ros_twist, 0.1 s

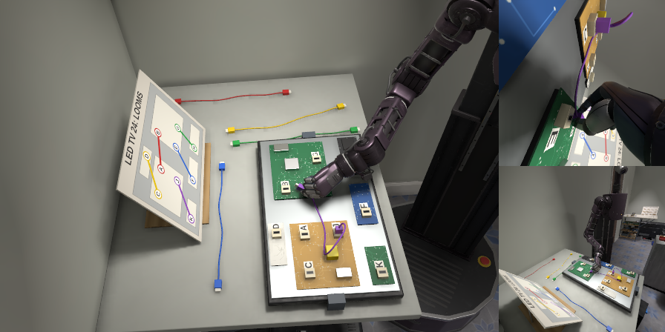R 385 -379 63, 11 -78 -61, 99 11 3, 0, tips 12 29 104, 13 48 105, 6 36 54, -8 33 49, -18 33 44. Base. Camera 1019 -71 1040, -50 -38 -78, -55 83 -6

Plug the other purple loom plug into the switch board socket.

twist: {linear: {x: 0.001, y: -0.005, z: 0.009}, angular: {x: 0.00, y: 0.00, z: 0.00}}
gripper: {position: 0.000}
thumb: {thumb_x: 0.000, thumb_y: 0.000, thumb_z: 0.000}
index: {index_x: -0.006, index_y: 0.029, index_z: 0.008}
middle: {middle_x: 0.000, middle_y: 0.000, middle_z: 0.000}
ring: {ring_x: 0.000, ring_y: 0.000, ring_z: 0.000}
little: {little_x: 0.000, little_y: 0.000, little_z: 0.000}
cmd_vel: {linear: {x: 0.000, y: 0.000}, angular: {z: 0.00}}
